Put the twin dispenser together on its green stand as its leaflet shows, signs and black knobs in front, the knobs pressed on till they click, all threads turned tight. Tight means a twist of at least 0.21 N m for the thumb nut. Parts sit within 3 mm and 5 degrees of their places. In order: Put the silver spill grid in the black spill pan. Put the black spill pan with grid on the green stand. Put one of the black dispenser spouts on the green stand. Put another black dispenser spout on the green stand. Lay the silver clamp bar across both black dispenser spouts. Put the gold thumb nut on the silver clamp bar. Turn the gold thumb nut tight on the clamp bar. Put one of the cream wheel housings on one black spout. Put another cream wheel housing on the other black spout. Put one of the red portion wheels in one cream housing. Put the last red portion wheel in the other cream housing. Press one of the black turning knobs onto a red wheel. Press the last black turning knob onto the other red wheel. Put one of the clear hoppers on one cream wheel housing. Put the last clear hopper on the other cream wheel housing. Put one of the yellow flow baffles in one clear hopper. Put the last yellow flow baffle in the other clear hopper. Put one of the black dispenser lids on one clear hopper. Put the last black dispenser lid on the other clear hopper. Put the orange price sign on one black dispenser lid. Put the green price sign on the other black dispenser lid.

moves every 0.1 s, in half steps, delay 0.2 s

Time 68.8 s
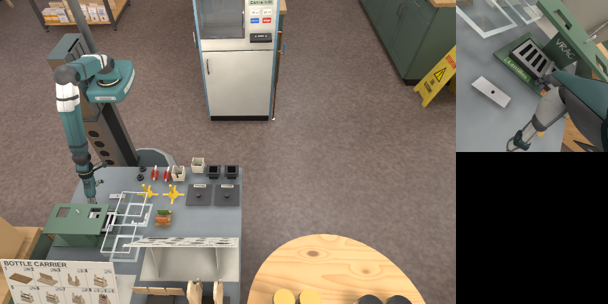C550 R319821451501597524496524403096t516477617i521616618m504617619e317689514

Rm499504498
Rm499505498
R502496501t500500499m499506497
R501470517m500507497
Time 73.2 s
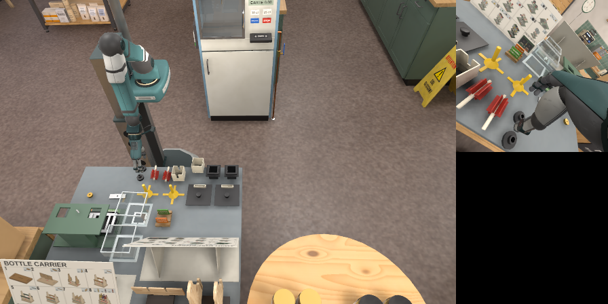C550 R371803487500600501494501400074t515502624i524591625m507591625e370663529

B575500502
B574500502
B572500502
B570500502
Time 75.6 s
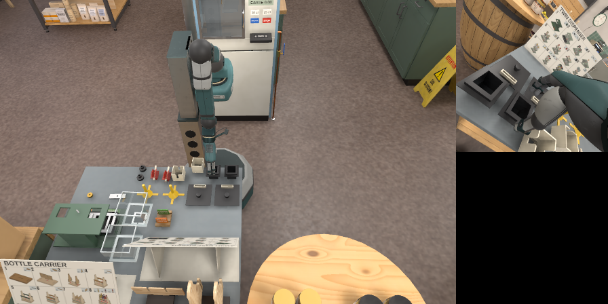C550 R461810485498600500494500400074t515502624i524591625m507591625e460669521

hold
hold
hold
R500516500
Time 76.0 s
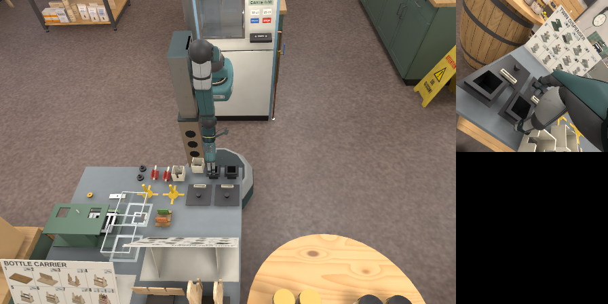C550 R461810485498600500494500400074t515502624i524591625m507591625e460670521

R500532500
R500534500
R500524500
hold
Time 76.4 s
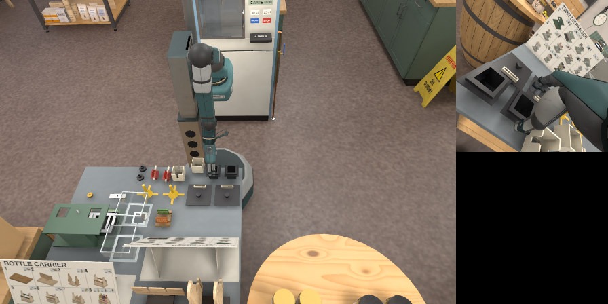C550 R461814485498600500494500400074t515502624i524591625m507591625e460673518

R500504500
hold
Rt500505500i500495500m500495500
hold
Rt500505500i500495500m500495500
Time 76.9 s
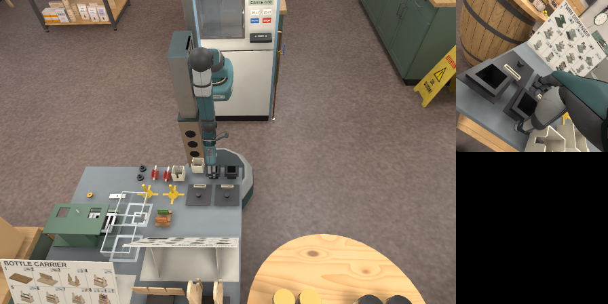C550 R461817485498600500494500400074t515502624i524591625m507591625e460676516

Rt500504500i500495500m500495500
Rt500504500i500495500m500495500
Rt500504500i500495500m500495500
Rt500504500i500495500m500495500
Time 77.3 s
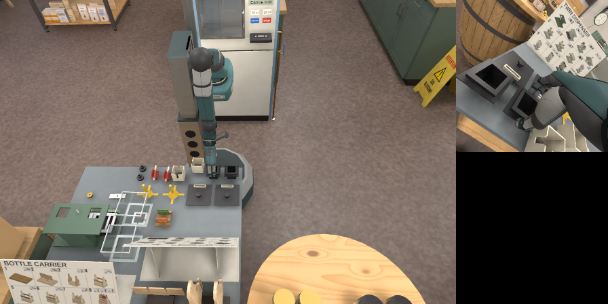C550 R461817485498600500494500400061t515508624i524584625m507584625e460676516

Rt500499500i500495500m500501500
Rt500505500i500498500m500499500
Rt501515499i499494499m500495499
Rt501525497i499490499m499489498
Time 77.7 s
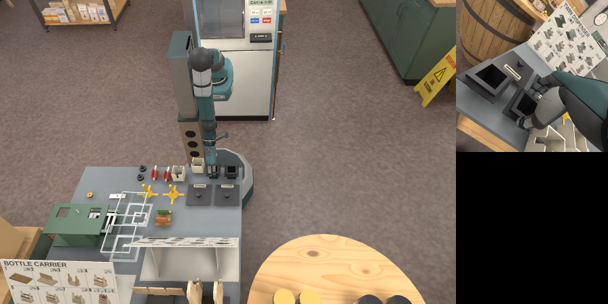C550 R461816485498600500494500400057t515509624i524580626m507581625e460676516

Rt502524496i499489498
Rt502525496i499487498m500487497
Ri499486498m500487497
hold
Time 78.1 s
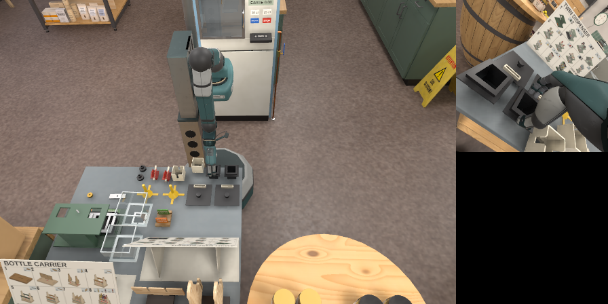C550 R461816485498600500494500400052t515513624i524580625m506580625e460676516

hold
R498472496
R501446487
R502430464500498500500
R502432440
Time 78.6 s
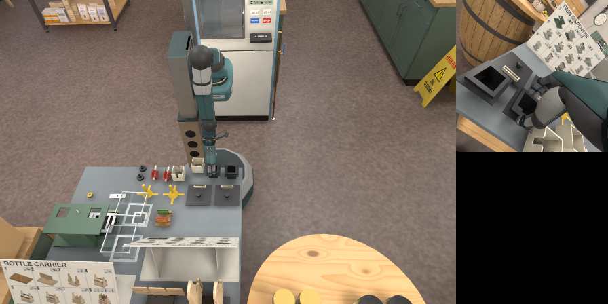C550 R461813485498600500494500400052t515512625i524580625m507580625e460674517

R502436422500498500500
R505438416500498500500
R506436415
R505436416500498500500
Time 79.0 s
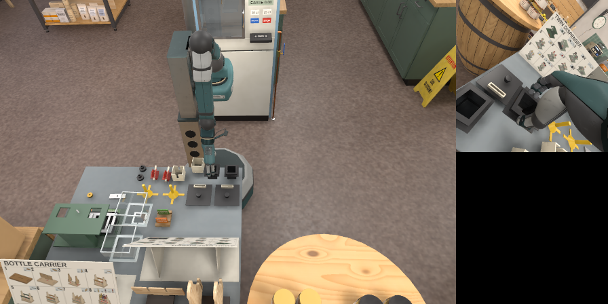C550 R461800472498600500496500400052t515512625i524579625m507580625e461663526

R505438416499498502500
R505438416497498500500
R505438416497498500500
R503438415
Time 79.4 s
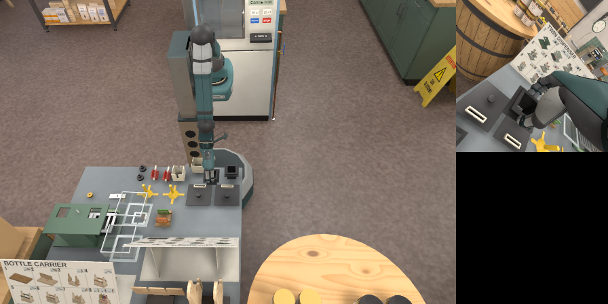C550 R462787455498600500497500400052t515512625i524579625m507580625e462660530

R504438413
R503442420500498500500
R504462450
hold
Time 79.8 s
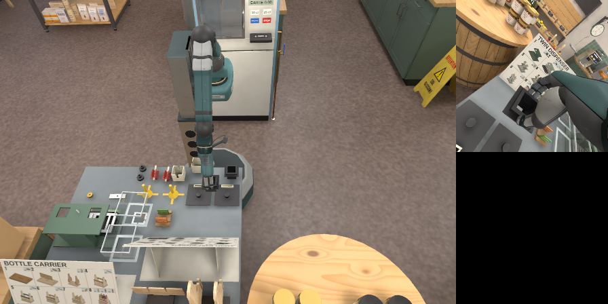C550 R463774437498600500498500400052t515512625i524579625m507580625e463660530

R501498498497500500500
hold
hold
hold
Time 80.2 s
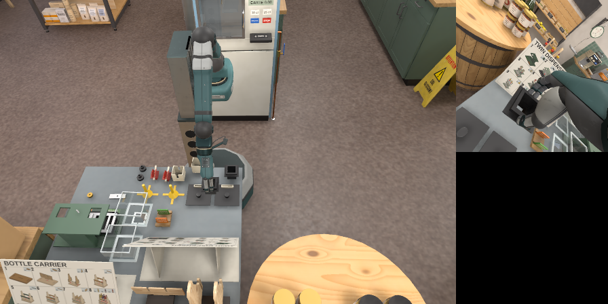C550 R463771433498600499499499400052t515512625i524579625m507580625e463661529

B497500500
B490500500
B482500499
B475500499
B468500498
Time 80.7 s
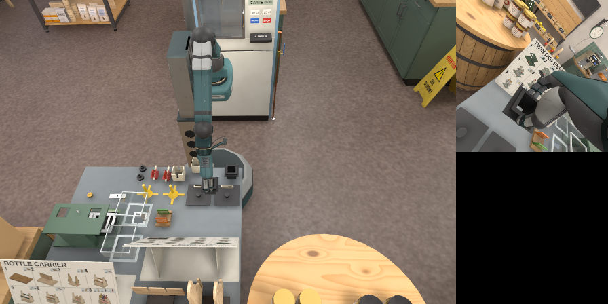C550 R462771433498600499499499400052t515512625i524579625m507580625e462661529

B461500497
B454500497
B448500497
B442500497
